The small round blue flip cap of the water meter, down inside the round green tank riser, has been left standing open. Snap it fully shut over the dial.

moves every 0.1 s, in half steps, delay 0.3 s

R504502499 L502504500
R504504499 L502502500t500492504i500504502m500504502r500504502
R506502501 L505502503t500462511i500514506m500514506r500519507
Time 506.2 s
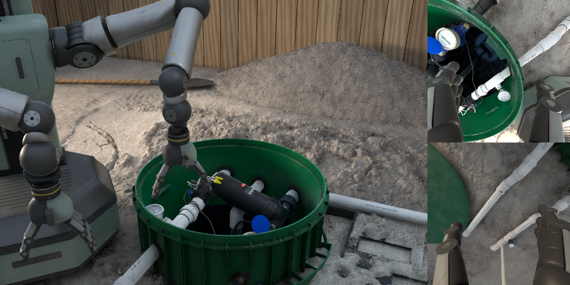C526 R407666452500600499594500534126t500425645i523574647m500574647r477574647e342567468 L472669520501600500406501466126t500576645i523426647m500426647r477426647e484557580

R507504503 L505504503t500429507i500537510m500537510r500542510
Lt500405489i500557507m500557507r500553507
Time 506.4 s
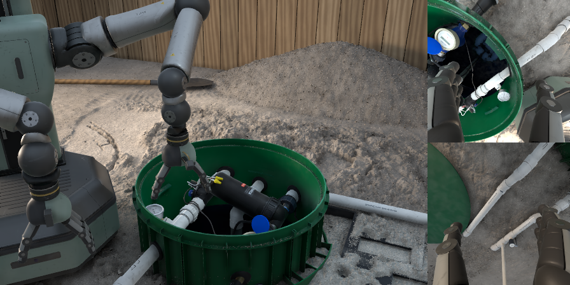C526 R407666452500600499594500534126t500425645i523574647m500574647r477574647e342567468 L472669520502600500406502466126t500575646i523427647m500427647r477427647e484557580

L502504500t500415475i500544504m500544504r500548502
Lt500444475r500529499
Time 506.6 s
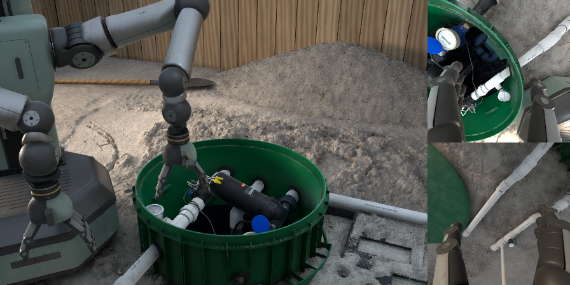C526 R407666453500600499594500534126t500425645i523574647m500574647r477574647e343567469 L473668520502600500406501466088t500546655i523440653m500440653r477444653e484557581

R502504498 Lt500477487r500508500
R502504498 Lt500491494i500508498m500518497r500501499
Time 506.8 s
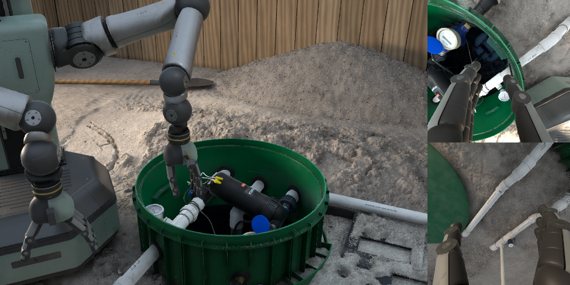C526 R408666453500600499594500534126t500425645i523574647m500574647r477574647e343567469 L473668521502600500406502466000t500490648i523475657m500475657r477477657e485557581

R499504496 Lt500496496i500518488m500524490r500510491
L499506496t500508500i500509473m500524473r500507474
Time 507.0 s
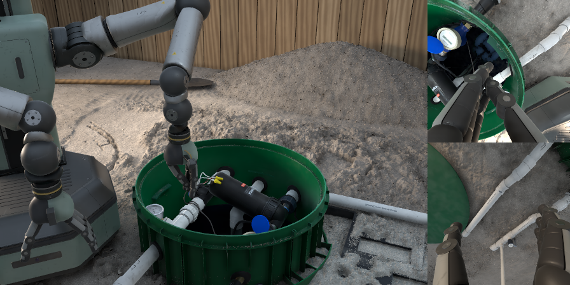C526 R408666453500600499594500534126t500425645i523574647m500574647r477574647e343567469 L473668521502600500406502466000t500480644i523483657m500469658r477487656e485557581

Lt500513499i500501459m500519457r500499458
L502504498t500519500i500489465m500514461r500494465
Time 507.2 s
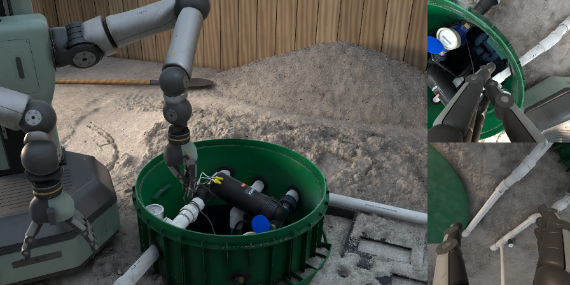C526 R408666453500600499594500534126t500425645i523574647m500574647r477574647e343567469 L473668521502600500406502466000t500482644i523492653m500473657r477491654e485557580

Lm500514469r500492482
Lt500508500r500495495
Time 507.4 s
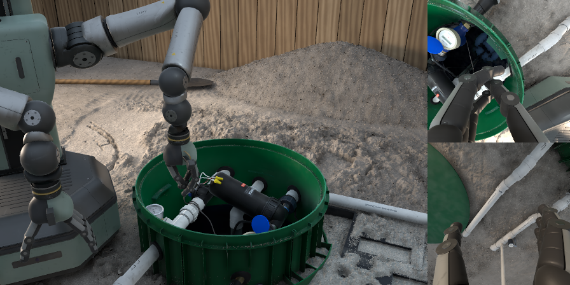C526 R407666453500600499594500534126t500425645i523574647m500574647r477574647e343567469 L473669520502600500406502466000t500483640i523500629m500472644r477499630e485557580

Lt500505500i500497498r500496497
Lt500500498m500500496r500497497
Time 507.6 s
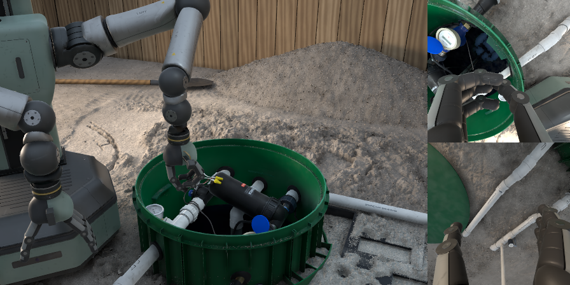C526 R407666453500600499594500534126t500425645i523574647m500574647r477574647e343567469 L473668520502600500406502466000t500497644i523492610m500487616r477493612e485557580

L509504502500496500500t500502502m500501495r500498497
R502504498 L522504505498488500500
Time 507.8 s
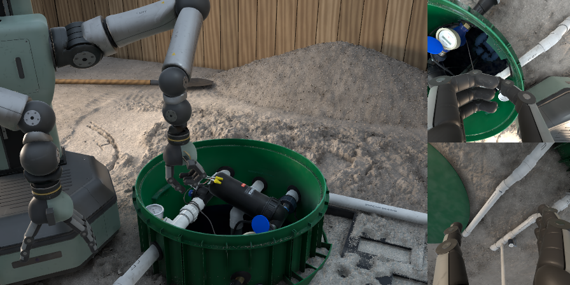C526 R407666453500600499594500534126t500425645i523574647m500574647r477574647e343567469 L473668520502600500406502466000t500499643i523490609m500486613r477491611e485557580

L540504512496476499500m500501498
L555506518496468499500
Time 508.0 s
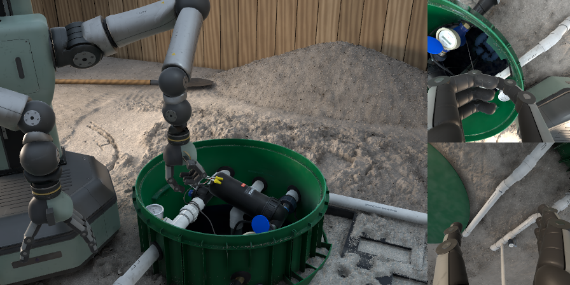C526 R407666453500600499594500534126t500425645i523574647m500574647r477574647e343567468 L473668521502600500406502465000t500500643i523489608m500487610r477489609e485557581

L564506520496464499500t500499500m500501500
L566508520494462499500m500501500
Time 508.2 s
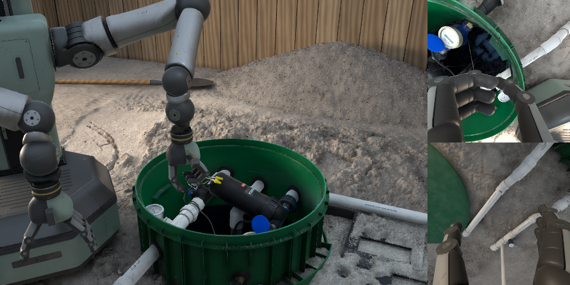C526 R407666453500600499594500534126t500425645i523574647m500574647r477574647e343567468 L477668522502600499410501457000t500501645i523489608m500487609r477489608e485560585

L564510518494462499500
L562510519496464499500
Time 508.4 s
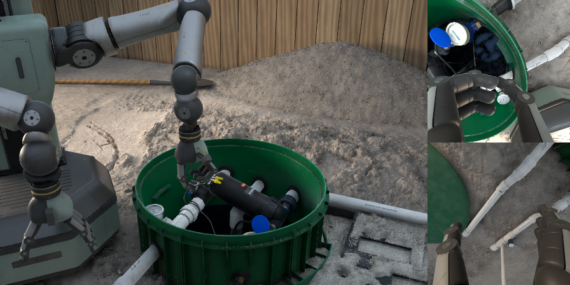C526 R407666453500600499594500534126t500425645i523574647m500574647r477574647e343567468 L484669524503600497416501445000t500501645i523489608m500488608r477489608e485564590

L562510521495464497500
L562514521495464497500
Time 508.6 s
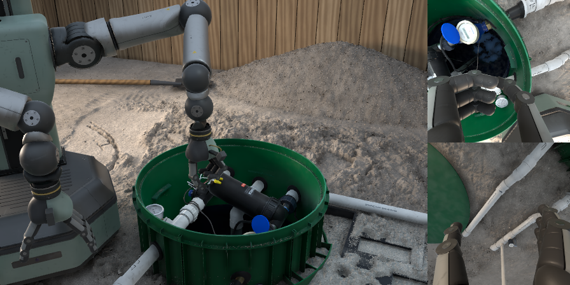C526 R407666453500600499594500534126t500425645i523574647m500574647r477574647e343567468 L491669526503600494425499434000t500500645i523489608m500488608r477489608e485568596

L564516518495462497500
L564516518494462499500
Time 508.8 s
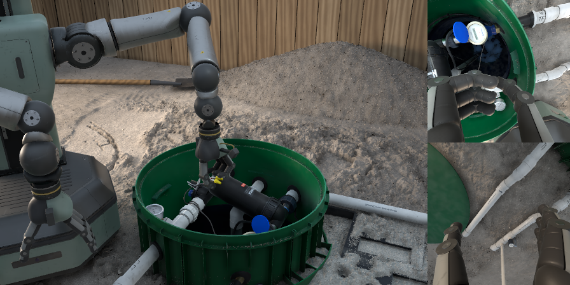C526 R407666453500600499594500534126t500425645i523574647m500574647r477574647e343567468 L497670529505600493435498424000t500500645i523489608m500489608r477489608e485569598

L564518518494462499500
L562520519495464497500
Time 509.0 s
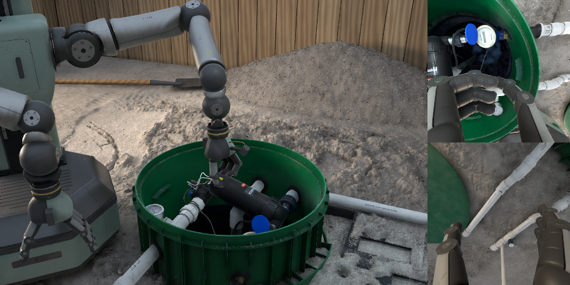C526 R407666453500600499594500534126t500425645i523574647m500574647r477574647e343567468 L504671531507599492446497416000t500500645i523489608m500489608r477489608e484568599

L559524517495464497500
L557524516494466499500
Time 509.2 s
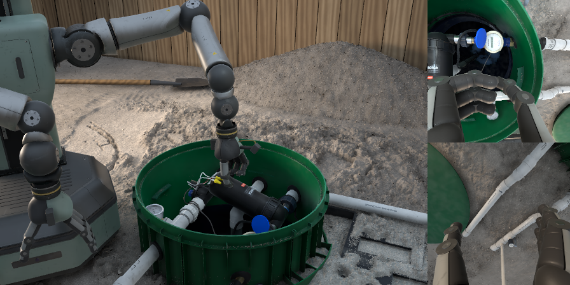C526 R407666453500600499594500534126t500425645i523574647m500574647r477574647e343567468 L511673533508599491459495409000t500500645i523489608m500489608r477489608e484568600

L546522512496472499500
L537518508498478498500
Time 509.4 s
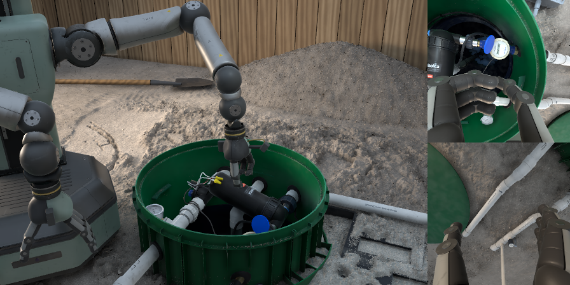C526 R407666453500600499594500534126t500425645i523574647m500574647r477574647e343567468 L517675536510599490472493404000t500500645i523489608m500489608r477489608e484569601

L521512503498488498500
L510508498
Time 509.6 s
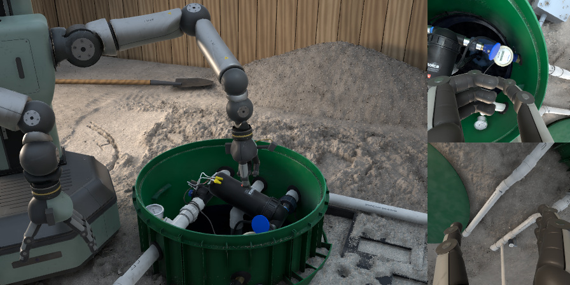C526 R407666453500600499594500534126t500425645i523574647m500574647r477574647e343567468 L522677538512599489483491402000t500500645i523489608m500489608r477489608e485571601

hold
hold
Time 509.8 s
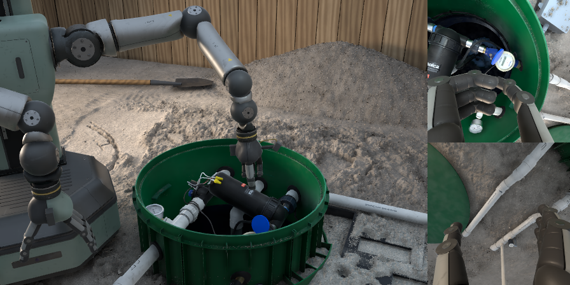C526 R407666453500600499594500534126t500425645i523574647m500574647r477574647e343567468 L524678538512599489488490401000t500500645i523489608m500489608r477489608e485572601

hold
hold
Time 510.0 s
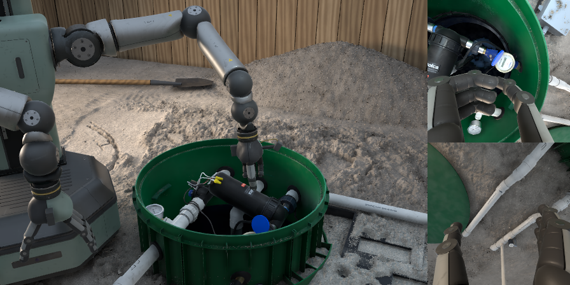C526 R407666453500600499594500534126t500425645i523574647m500574647r477574647e343567468 L525678538513599489488490401000t500500645i523489608m500489608r477489608e485573601

hold
L505506495
L507508494
hold
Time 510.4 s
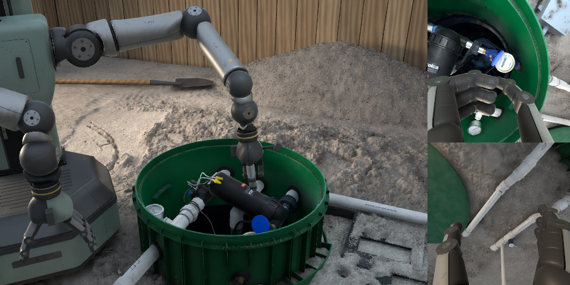C526 R407666453500600499594500534126t500425645i523574647m500574647r477574647e343567468 L525678538513599489488490401000t500500645i523489608m500489608r477489608e485572601

hold
L504506499500498500500
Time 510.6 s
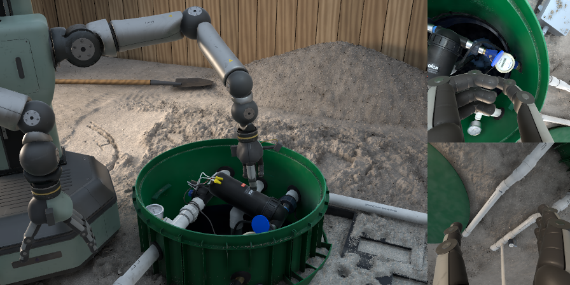C526 R407666453500600499594500534126t500425645i523574647m500574647r477574647e343567468 L525678538513599489488490401000t500500645i523489608m500489608r477489608e485573601

L511516504500490500500
L520528508498482500500
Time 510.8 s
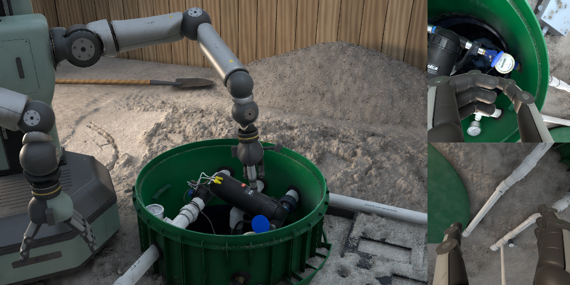C526 R407666453500600499594500534126t500425645i523574647m500574647r477574647e343567468 L525678538513599489488490401000t500500645i523489608m500489608r477489608e485574601

L525538513496472499500
L530544516494466499500
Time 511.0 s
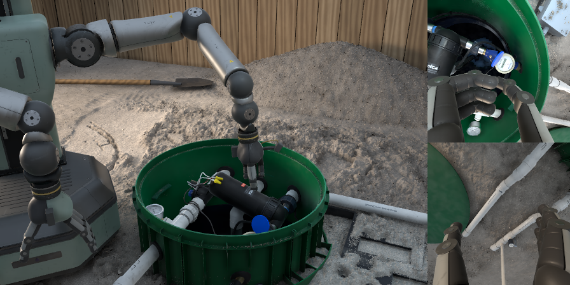C526 R407666453500600499594500534126t500425645i523574647m500574647r477574647e343567468 L526679539514598489491490401000t500500645i523489608m500489608r477489608e485574601

L530550516494464499500
L528556514495462497500
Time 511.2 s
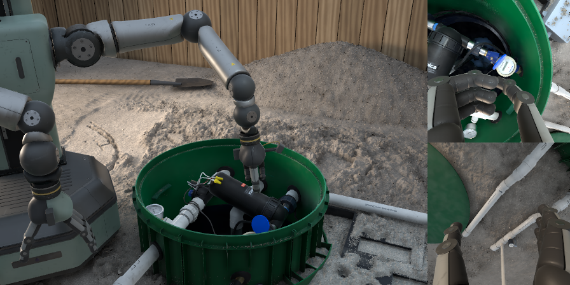C526 R407666453500600499594500534126t500425645i523574647m500574647r477574647e343567468 L528683540515598489501489401000t500500645i523489608m500489608r477489608e485577601

L521560510495462497500
L515560503493464497500
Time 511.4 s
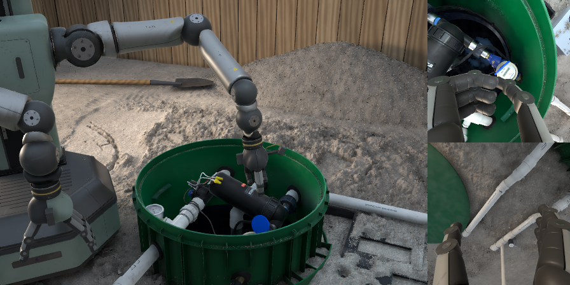C526 R407666453500600499594500534126t500425645i523574647m500574647r477574647e343567468 L531688542516598489514486402000t500500645i523489608m500489608r477489608e485580601

L508558500494464499500
L503554495496462499500
